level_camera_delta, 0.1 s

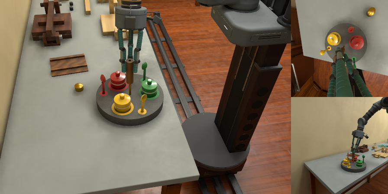R -35 608 802, -1 95 -31, -86 15 48, 28. Base. Camera 1647, 2 68 73, 100 -3 0

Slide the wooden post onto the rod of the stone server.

R500523501500500501474 B500500500
